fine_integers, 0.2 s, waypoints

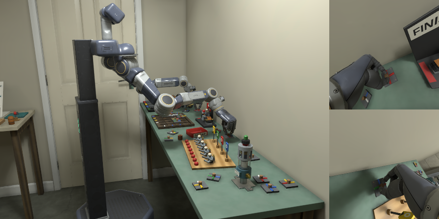R 582 -452 53, 0 0 -100, 49 -87 0, 3, tips 15 33 124, 16 57 126, 7 45 64, -10 41 58, -22 41 52. L 694 84 65, 0 0 -100, -100 -3 0, 3, tips 15 -33 125, 16 -58 126, 6 -44 68, -9 -41 60, -21 -41 54. Base. Camera -291 -1614 566, 38 89 -25, 92 -39 -2
58234,-45186,5267,30371,7970,-15,323,1472,3257,12428,1592,5672,12557,664,4489,6402,-959,4148,5796,-2165,4092,5233,69359,8441,6462,22508,-21889,3,299,1480,-3286,12457,1581,-5761,12578,648,-4410,6757,-949,-4140,6036,-2148,-4063,5449,0,0,0

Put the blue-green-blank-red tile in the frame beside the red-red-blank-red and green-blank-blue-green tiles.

58227,-45172,5297,30367,7969,-11,38,1514,4044,12219,1703,4891,12291,661,4491,6393,-1049,4088,5848,-2137,4096,5220,67075,7641,7123,19448,-24621,55,25,1510,-3853,12321,1613,-5282,12466,642,-4400,6732,-955,-4100,6052,-2045,-4044,5506,-1,0,1
